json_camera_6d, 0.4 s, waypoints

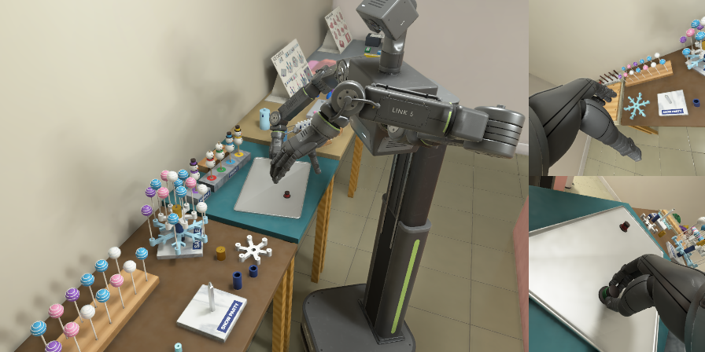R 68 -58 1986, 0 83 56, -10 55 -83, 14, tips 13 27 104, 20 54 105, 5 52 105, -8 34 53, -18 33 48. L 71 -8 961, 0 83 56, 98 -10 16, 81, tips 13 10 103, 18 -89 104, 3 -90 105, -11 -90 102, -24 -88 86. Base. Camera 1058, 0 -83 -56
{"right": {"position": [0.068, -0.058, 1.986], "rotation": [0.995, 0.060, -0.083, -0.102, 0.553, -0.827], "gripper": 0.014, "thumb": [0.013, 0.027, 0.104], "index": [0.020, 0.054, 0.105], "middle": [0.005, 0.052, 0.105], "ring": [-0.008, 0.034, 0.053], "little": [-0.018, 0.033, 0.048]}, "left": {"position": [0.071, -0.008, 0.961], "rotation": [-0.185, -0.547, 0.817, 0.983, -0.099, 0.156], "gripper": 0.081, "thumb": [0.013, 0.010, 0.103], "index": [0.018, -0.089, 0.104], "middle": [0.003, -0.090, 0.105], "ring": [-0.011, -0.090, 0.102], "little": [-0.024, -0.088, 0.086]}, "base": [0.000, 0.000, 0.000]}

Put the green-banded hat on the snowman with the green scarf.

{"right": {"position": [0.046, -0.113, 1.943], "rotation": [0.978, 0.118, -0.170, -0.207, 0.546, -0.812], "gripper": 0.000, "thumb": [0.013, 0.035, 0.101], "index": [0.019, 0.049, 0.104], "middle": [0.005, 0.048, 0.103], "ring": [-0.008, 0.034, 0.051], "little": [-0.017, 0.033, 0.045]}, "left": {"position": [0.070, -0.008, 0.962], "rotation": [-0.185, -0.547, 0.816, 0.983, -0.099, 0.156], "gripper": 0.081, "thumb": [0.013, 0.010, 0.103], "index": [0.018, -0.089, 0.104], "middle": [0.003, -0.090, 0.105], "ring": [-0.011, -0.090, 0.102], "little": [-0.024, -0.088, 0.086]}, "base": [0.000, 0.000, 0.000]}
